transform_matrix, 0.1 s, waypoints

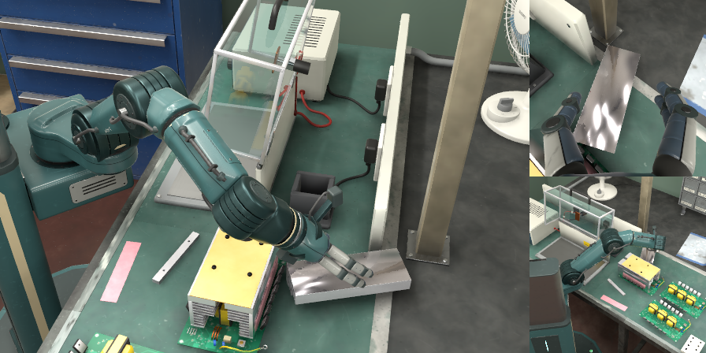R 315 -565 101, 71 -11 -70, -7 -99 9, 94, tips 0 -54 123, 10 54 123, -10 55 123. Camera -170 -1097 838, 42 65 -63, 85 -53 1
matrix: 0.701 -0.073 0.709 0.315 0.011 -0.993 -0.113 -0.565 0.713 0.087 -0.696 0.101; gripper: 0.094; thumb: 0.000 -0.054 0.123; index: 0.010 0.054 0.123; middle: -0.010 0.055 0.123

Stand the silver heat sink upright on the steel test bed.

matrix: 0.803 -0.308 0.510 0.333 -0.219 -0.949 -0.228 -0.557 0.555 0.071 -0.829 0.087; gripper: 0.098; thumb: 0.000 -0.057 0.122; index: 0.010 0.055 0.123; middle: -0.010 0.056 0.123
